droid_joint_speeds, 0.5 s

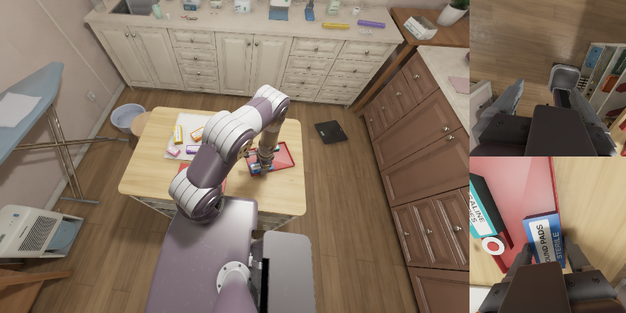R joints 125 50 37 85 -3 7 38, -143 -477 37, -1 0 -100, -35 94 0, 66. L joints 18 23 21 108 0 29 -18, 398 299 244, 0 0 -100, 0 -100 0, 94. Torso joints 878. Base. Head -83 62. Camera -53 -66 885, 6 -47 -88, -99 -12 0

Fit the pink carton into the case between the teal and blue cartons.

[-0.01, -0.12, 0.00, 0.11, 0.08, 0.00, -0.09, 0.29, 0.00, 0.00, 0.00, 0.00, 0.00, 0.00, 0.00, 0.00, 0.000, 0.000, 0.000, 0.000, 0.00, 0.00]
